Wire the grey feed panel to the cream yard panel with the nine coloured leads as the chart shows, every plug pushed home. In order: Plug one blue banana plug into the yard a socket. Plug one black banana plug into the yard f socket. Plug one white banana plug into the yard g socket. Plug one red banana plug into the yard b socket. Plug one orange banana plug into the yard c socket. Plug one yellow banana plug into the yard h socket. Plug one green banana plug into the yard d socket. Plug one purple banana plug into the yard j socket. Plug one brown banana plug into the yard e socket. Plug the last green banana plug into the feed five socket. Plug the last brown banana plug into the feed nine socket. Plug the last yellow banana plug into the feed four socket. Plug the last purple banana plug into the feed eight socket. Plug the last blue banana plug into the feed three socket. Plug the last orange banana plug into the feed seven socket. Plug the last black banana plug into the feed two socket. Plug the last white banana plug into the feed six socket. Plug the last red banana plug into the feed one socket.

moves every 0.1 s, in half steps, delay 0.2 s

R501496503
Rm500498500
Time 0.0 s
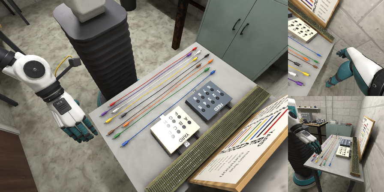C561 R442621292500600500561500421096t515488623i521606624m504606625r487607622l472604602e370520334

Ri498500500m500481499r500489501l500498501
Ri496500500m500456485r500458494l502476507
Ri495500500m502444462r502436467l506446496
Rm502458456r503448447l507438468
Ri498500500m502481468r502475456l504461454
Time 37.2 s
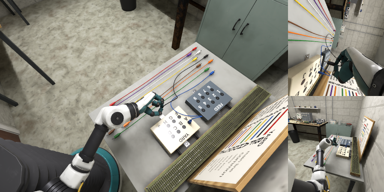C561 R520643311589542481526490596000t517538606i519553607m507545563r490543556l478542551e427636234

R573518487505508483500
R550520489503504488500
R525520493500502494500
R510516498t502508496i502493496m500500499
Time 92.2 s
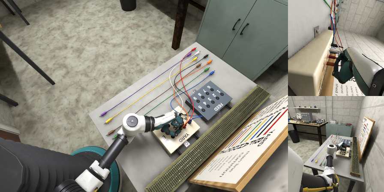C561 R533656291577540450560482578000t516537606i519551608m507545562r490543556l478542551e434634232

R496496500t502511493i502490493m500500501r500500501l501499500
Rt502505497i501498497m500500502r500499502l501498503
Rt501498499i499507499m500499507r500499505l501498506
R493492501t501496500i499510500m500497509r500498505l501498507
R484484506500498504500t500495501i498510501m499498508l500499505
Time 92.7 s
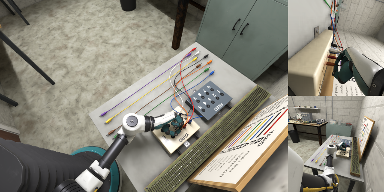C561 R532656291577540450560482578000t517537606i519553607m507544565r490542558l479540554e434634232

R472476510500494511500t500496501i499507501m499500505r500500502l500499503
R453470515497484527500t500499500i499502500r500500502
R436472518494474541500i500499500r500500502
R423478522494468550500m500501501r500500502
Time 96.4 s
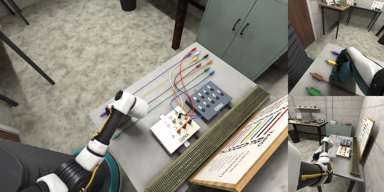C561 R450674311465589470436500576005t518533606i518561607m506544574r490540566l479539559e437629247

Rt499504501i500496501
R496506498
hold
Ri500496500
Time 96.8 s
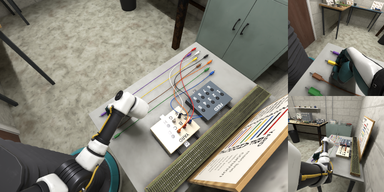C561 R450674312465589470435500576003t519534606i518560607m506544574r490540566l479539559e437629247

Rt499502500i500496500
Ri501496500
Rt499499500i500499500
Rt499504497i501495497m500500498r500500498l500501499
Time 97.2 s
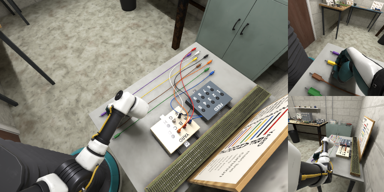C561 R450674312465589470435500576000t519536606i519557607m506544574r490540566l479539559e437629247

Rt500509495i502492495m500500497r500500497l501500497
Rt500510495i502490495m500500497
Rt500510495i501490495m500500497r500500497l501501497
R496498498t500510495i500491496m500500497r500500497l501501497
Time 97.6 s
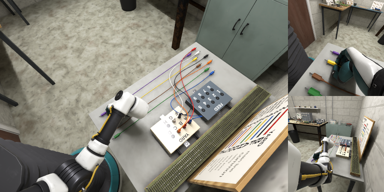C561 R450675312465589470436500576000t519537605i520555606m506544572r490540564l479539557e437629247

R496488498t500510496i499491496m500500497
R496476498m500500497r500500497l500500498
R496464498t501507497i499494497m500500497l500500498
R496454498t501504498i500496498m500500497r500501497l500500498
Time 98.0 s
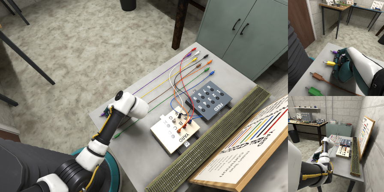C561 R450674311464588470436500576000t517538605i521553607m506544568r490540561l479540554e437629247

R498450499m500500497l500501498
R498464499t501505498m500500497
Rm500501498r499501499
hold
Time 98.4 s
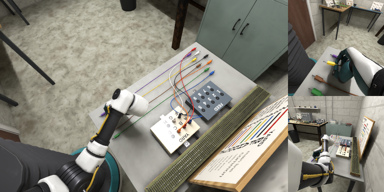C561 R450666311465589470436500576000t517538605i519554607m506544565r491541558l479540552e438629246

Rt501505498i501495498r499501499l500501499
hold
R501490498502502494500
R507476499504508484500r500502499
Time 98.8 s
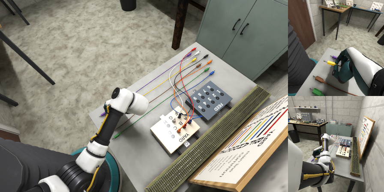C561 R450665311464588470436500576000t517538606i519554608m506545563r490542556l478542551e438629246

R522464494508514471500
R541456491512522457500
R556458487513526449500t501507497i501494497
R565462484514526445500t501508496i501493496
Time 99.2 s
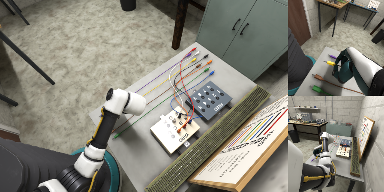C561 R455660311478595477443507582000t517538606i519553608m506545563r490543556l478542551e438630240

R569468486514526445500t502509495i502491495
R571472486514526445500t502511494i502490494
R571476486514526445500t502512494i502489494
R572478485515526443500i501489493
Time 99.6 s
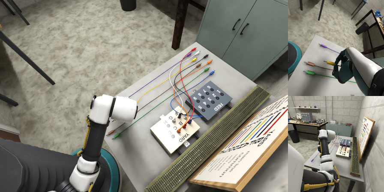C561 R470654308510599488463515592000t517538606i521553608m506545563r490543556l478542551e437633233

R572482485515526443500i501489493
R573484485515528443500t502512493
R573486485515528443500
R573488485513528443500
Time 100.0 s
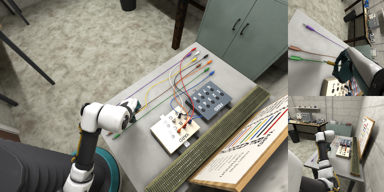C561 R486650306544590493487514598000t517538606i520553608m506545563r490543556l478542551e431635227

R573492485513528443500
R573494485513528443500
R573498485513528443500
R575500486513526443500
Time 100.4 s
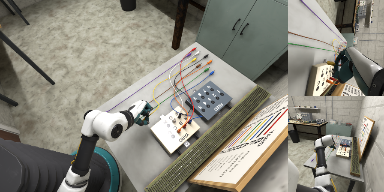C561 R502647302572568489510505599000t517539606i520553608m506545563r490543556l478542551e425638223

R568504488514524445500
R560506491512520451500
R546512493509516463500
R536514496507512473500
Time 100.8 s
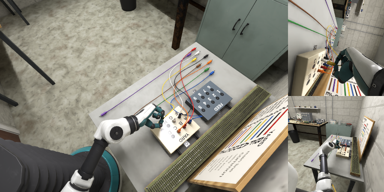C561 R517646299589541480526490596000t517539606i520553608m506545563r490543556l478542551e425638221

R523516497505506483500t502510495i501490494
R512514498t501507497i500494497m500501499
R503512499t501505497i500495497
R498506499
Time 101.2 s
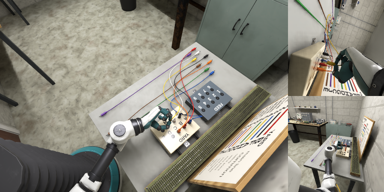C561 R522649299593529477529483594000t517538606i520553608m506545563r490543556l478542551e429637220

R498504499t502506497
R498502499
R498500499
hold
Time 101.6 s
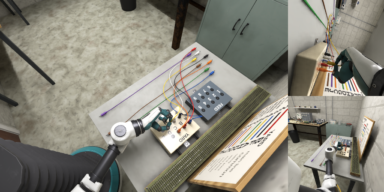C561 R522651298593529477529483594000t517538606i519553608m506546562r490543556l478542551e429637220

hold
R497496501500502500500
hold
hold
hold
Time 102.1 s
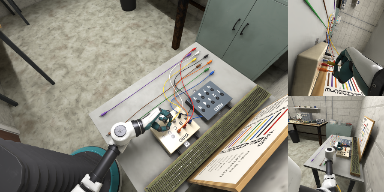C561 R522651298593529476530483594000t517538606i519553608m506546562r490543556l478542551e429637221

hold
R498498499
R497500497
hold
R496500498
R498502499
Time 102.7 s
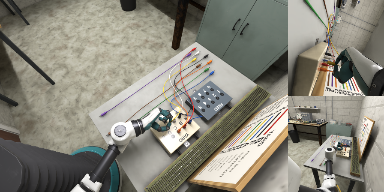C561 R522651298592530476530483594000t517538606i519553608m506546562r490543556l478542551e429637220

R498506499
R498506499
R497506501
R495504502496500498500
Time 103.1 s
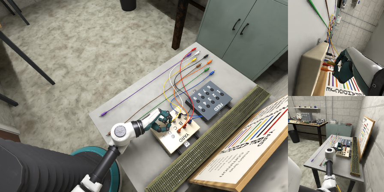C561 R522653298592529476530483594000t517538606i519553608m506546562r490543556l478542551e429637220

R494502504492500499500
R494502504492500499500t502508497i502493496
Rt502509496i502492495m500499501
Rt502510495i502491494
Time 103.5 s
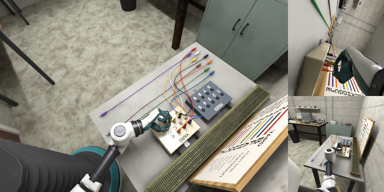C561 R522653298593528475530486595000t517538606i519553608m506546562r490543556l478542551e428637221

Rt502511494i500489493
Rt502512493
Ri503488493
R498502499
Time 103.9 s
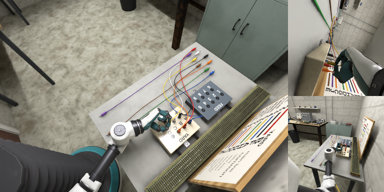C561 R522653299593528475530486595000t516539606i520553608m506545563r490543556l478542551e428637221

R496508498
R496512498
R497518497
R499518497
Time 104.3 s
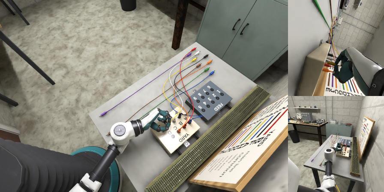C561 R521654298593528475530486595000t516539606i519553608m506545563r490543556l478542551e428637221

R499522497
R497524497
R497524497
R497520497
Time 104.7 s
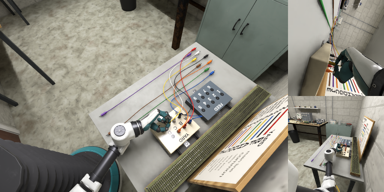C561 R521656298593527475530486594000t516539606i519553608m506545563r490543556l478542551e428637221

hold
hold
R499510497
R498502499
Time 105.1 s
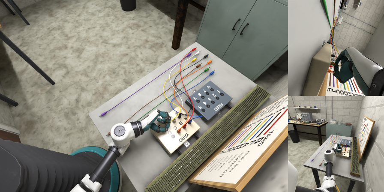C561 R521656298593527475529485594000t516539606i519553608m506545563r490543556l478542551e428637221

R498496499
R498492499
R498490499
Rt503511494i502490494
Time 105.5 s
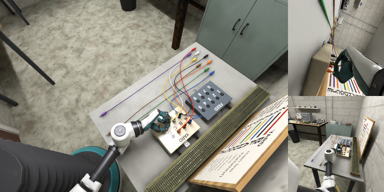C561 R522656298593528475530486595000t516539606i519553608m506545563r490543556l478542551e428637221

Rt502510495i502491495
Rt502511494i502490494
Rt502512493i502489493
R497496501t502511494i502490494r500499501l500500501
R497498501t501504497i500497497m500499505r500498503
R496498500t501496500i499506499m500501507r500497508l501497505
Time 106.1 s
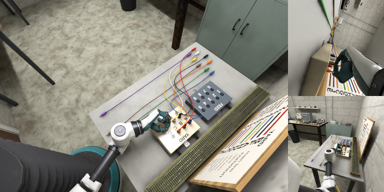C561 R522656298593528475530487595000t517539606i519553608m506545563r490543556l478542551e428637221

R496496500t501494501i499508500m500499510r500499505l501497508
R488488502499498502500t501493501i499508500r500499503
R479480509499496508500t500496500r500500502
R467476510497492518500i500501500
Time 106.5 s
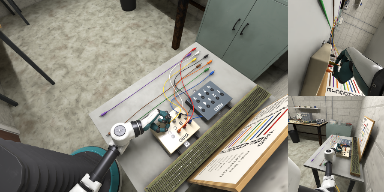C561 R521655298593528475530487595002t518535607i518559607m506544572r490541562l479539557e428637221

R461474510494488530500r500500502
R456478507491484537500t500501500r500500502
R449480507489480545500r500500502
R443488506487478551500
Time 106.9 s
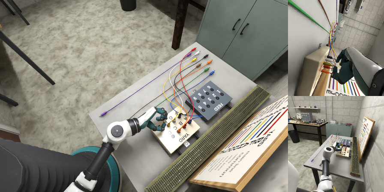C561 R515652300589540480525493597005t518532606i518561607m506543574r490540564l479539559e423638221

R437490506487476555500r500500501
R434496502487474557500
R433498500486474559500
R434502498486474559500
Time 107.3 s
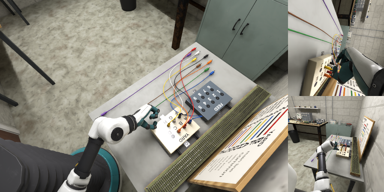C561 R504651301574566488510507599004t518533607i518561608m506543574r490540566l479539559e425638222

R434504496486474559500
R436510492486476559500
R438512491487476562500
R439516490487476562500
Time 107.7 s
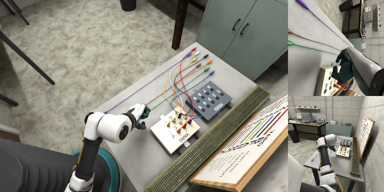C561 R490653301545589492487516598004t518533606i518561608m506543574r490540566l479539559e436634220

R439518490485476561500
R440522488485476561500
R443526487485476561500
R448530485486478559500
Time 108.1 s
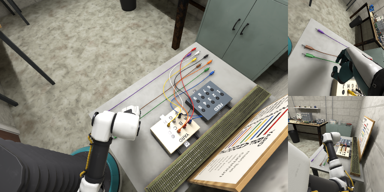C561 R476657299510599487464515592004t518533606i518561608m506543574r490540566l479539559e446629219

R454532485487480555500
R461534484488482549500
R472534484493486538500
R484536482494490526500
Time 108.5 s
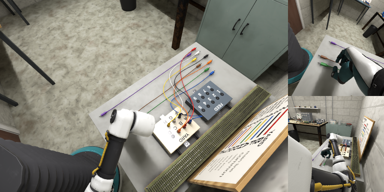C561 R465663296475594477446506584004t518533606i518561608m506543574r490540566l479539559e449627223

R493526486
R497514492498498506500
R497502497
R498498499500500500500
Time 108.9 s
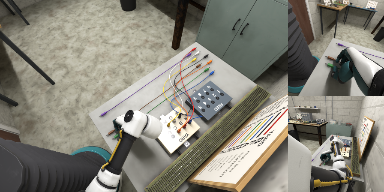C561 R462669293463588472440500580004t518533606i518561608m506543574r490540566l479539559e449627225

hold
R498500499
R498508499
R497518501
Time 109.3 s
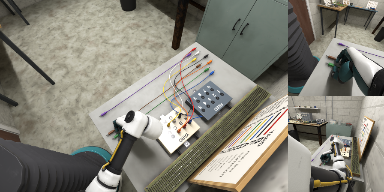C561 R462669292462588472440500580004t518533606i518561608m506543574r490540566l479539559e449627225

R497522501
R497520501501500498500
R498516499
R498512499
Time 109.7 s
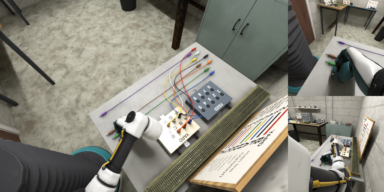C561 R462674292462588472440500580004t518533606i518561608m506543574r490540566l479539559e447628226

hold
Ri499500501
Rt498499501
hold
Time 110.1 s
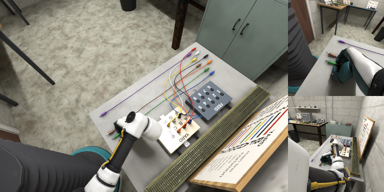C561 R462674292463589473440500580004t519533606i519561607m506543574r490540566l479539559e447628227

Rt498500501
Rt499504501i500496501
hold
hold
Rt499503500i500495500
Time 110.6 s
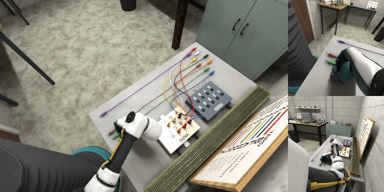C561 R462674293463589473440499580001t518535606i518559608m506543574r490540566l479539559e447628227

hold
Rt499497500
Rt499500499i500498499
Rt499506497i501493497m500500498r500500497l500501498
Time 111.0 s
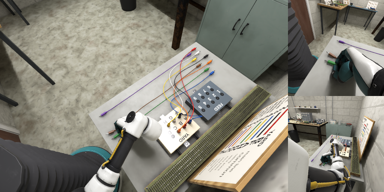C561 R462674293463589473440499580000t519536606i519557607m506543574r490540566l479539559e447628227

Rt500511495i502490495m500500497l501500497
Rt500511495i502490495m500500497r500500497l501500497
R497502497i502490495m500500497r500500497l501501498
R497494497t500510495m500500497r500500497l501500498
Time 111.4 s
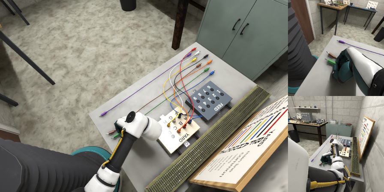C561 R462674293463589473440499580000t519538605i519555606m506543571r490540563l479539557e447628227

R497484497m500500497l500500498
R497470497t501511494i502490495m500500497r500500497l500500498
R496458498t500508496i501493497m500500497l500500498
R498450499t500504498i501496499m500500497r500501497l500501498
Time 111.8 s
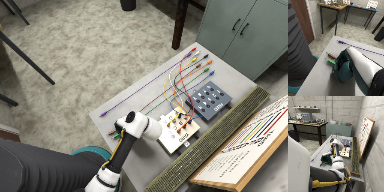C561 R462672292463589472440500580000t518538606i519554606m506543567r490540560l479540554e448627226

R498458499t500505498m500500497l500501498
Rm500501498
Rm500501498r500501499l500501499
hold
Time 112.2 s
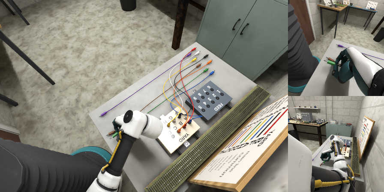C561 R462665292463589472440500580000t517538606i520554607m506544564r490541557l479541552e450626224

R497496501
R499494502499500497500i500495498m500501500r499501499
R502482501501506487500
R512470498502514475500
R528460496502524460500
